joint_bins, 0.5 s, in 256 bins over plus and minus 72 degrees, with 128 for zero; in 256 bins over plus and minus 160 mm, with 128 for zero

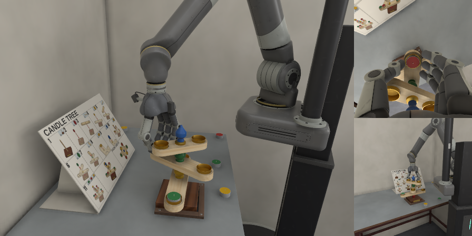R joints -53 21 -7 119 -11 49 134, 373 322 182, -1 -5 -100, -19 -98 5, 42, tips 0 -32 176, 30 30 178, 0 33 179, -30 30 178. Torso joints 784. Base. Camera -6 968 544, 41 -85 -34, -90 -44 3

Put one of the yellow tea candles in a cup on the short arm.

140 126 129 125 124 133 98 83 128 126 127 128 130 128 128 128 127 128 131 128 128 128 128 128
